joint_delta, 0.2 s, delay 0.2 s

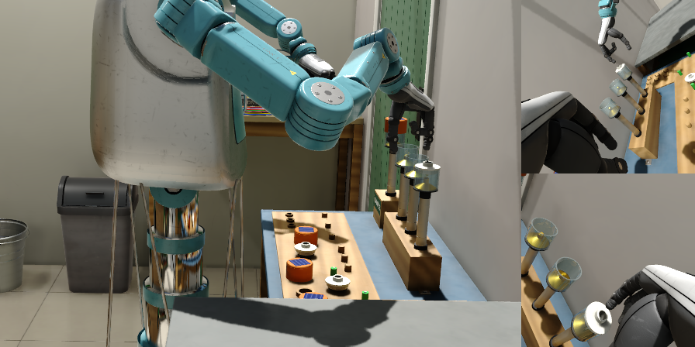R joints 57 35 -58 115 41 -82 42, 479 -103 1058, 0 0 -100, 92 38 0, 42, tips 15 8 125, 15 85 126, 6 44 74. L joints 28 101 -51 130 126 -18 -54, 343 293 1063, 17 -20 -97, -60 76 -26, 6, tips 15 -32 124, 16 -62 126, 6 -43 74. Torso joints 412. Base. Camera 134 -1652 1404, 3 97 -26, 100 -2 3

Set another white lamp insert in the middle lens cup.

R396591466642415517586501t500499500i500501500m500500500 L501501501500500500501501t500500500i500500500m500500500
